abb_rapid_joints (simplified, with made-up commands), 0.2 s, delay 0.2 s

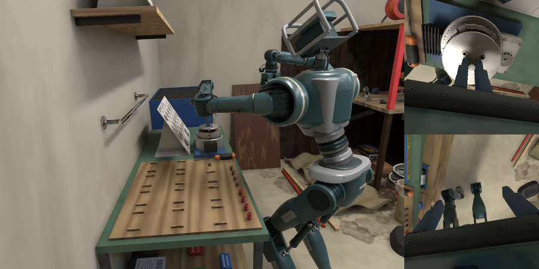R joints 115 43 -91 111 -67 98 -110, 388 -154 287, 0 0 -100, 0 -100 0, 110. L joints 84 28 -76 74 82 -99 100, 556 162 151, 0 0 -100, 82 -58 0, 13. Torso joints 326. Base. Camera -531 1033 536, 76 -58 -30, -62 -79 -5
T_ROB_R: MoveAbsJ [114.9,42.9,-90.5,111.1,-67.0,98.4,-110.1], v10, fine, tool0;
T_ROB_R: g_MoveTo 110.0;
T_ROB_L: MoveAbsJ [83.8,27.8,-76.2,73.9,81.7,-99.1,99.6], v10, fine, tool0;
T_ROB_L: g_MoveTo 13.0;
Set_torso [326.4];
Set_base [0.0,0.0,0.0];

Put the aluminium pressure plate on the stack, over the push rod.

T_ROB_L: MoveAbsJ [82.8,27.9,-76.4,74.0,81.1,-98.2,99.5], v30, fine, tool0;
T_ROB_L: g_MoveTo 7.0;
Set_base [0.0,-0.1,0.0];
